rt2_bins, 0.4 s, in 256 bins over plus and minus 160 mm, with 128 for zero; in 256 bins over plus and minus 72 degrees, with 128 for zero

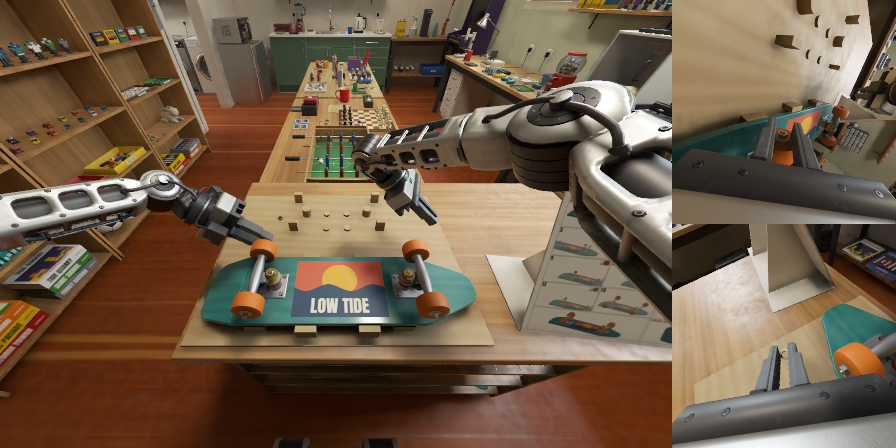R 502 -222 112, -23 -73 -64, -95 31 0, 12. L 453 162 87, 0 -76 -66, 0 -66 76, 22. Base. Head 0 45. Camera 121 0 471, 71 0 -71, 0 -100 0

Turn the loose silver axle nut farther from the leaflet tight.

0 128 128 128 128 128 128 255 128 139 138 128 128 128 204 128 128 128 128 128
